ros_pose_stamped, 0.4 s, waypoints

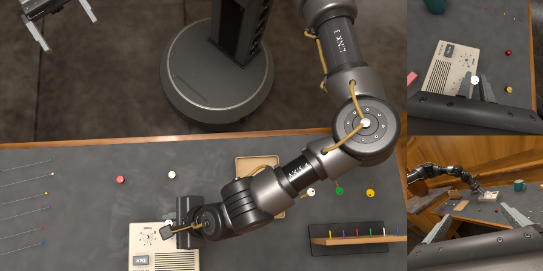R 493 -44 271, 25 95 -19, 96 -26 -7, 110. L 654 384 96, 41 -42 -81, -72 -69 -1, 19. Camera 604 451 966, -19 -17 -97, -67 74 0
right_pose: {position: {x: 0.4927, y: -0.0442, z: 0.2707}, orientation: {x: -0.628, y: -0.449, z: -0.487, w: 0.408}}
right_gripper: {position: 0.1100}
left_pose: {position: {x: 0.6540, y: 0.3845, z: 0.0958}, orientation: {x: 0.875, y: -0.374, z: 0.284, w: 0.118}}
left_gripper: {position: 0.0189}

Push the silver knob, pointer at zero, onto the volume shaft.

right_pose: {position: {x: 0.4929, y: -0.0442, z: 0.2706}, orientation: {x: -0.628, y: -0.449, z: -0.487, w: 0.408}}
left_pose: {position: {x: 0.6570, y: 0.4060, z: 0.0951}, orientation: {x: 0.805, y: -0.508, z: 0.262, w: 0.162}}
left_gripper: {position: 0.0003}
